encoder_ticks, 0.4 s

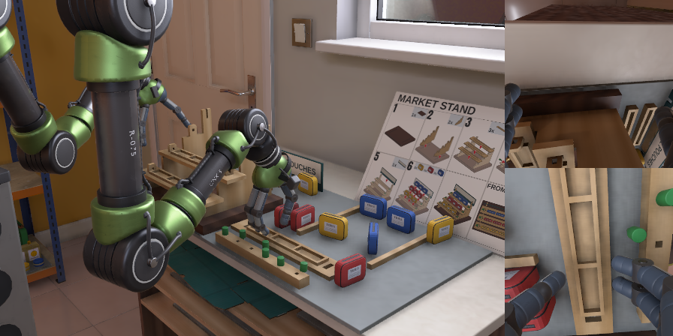R joints -5 -10 128 -11 -79 -165, 442 -212 916, 0 0 -100, -98 21 0, 45, tips 0 -32 146, 12 30 147, -12 31 147. L joints 20 19 104 37 -84 158, 607 299 1000, 10 -29 -95, 95 -26 18, 126, tips 0 75 145, 12 -74 147, -12 -74 147. Torso joints 646. Base. Camera -421 -873 1419, 73 60 -33, 63 -78 -3
1996,1932,3508,1927,1148,170,45,0,-32,146,12,30,147,-12,31,147,2278,2261,3236,2471,1087,3848,126,0,75,145,12,-74,147,-12,-74,147,646,0,0,2048

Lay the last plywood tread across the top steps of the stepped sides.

1998,1913,3470,1926,1204,180,45,0,-32,146,12,29,147,-12,29,147,2278,2261,3236,2471,1087,3848,126,0,75,145,12,-74,147,-12,-74,147,646,0,0,2048
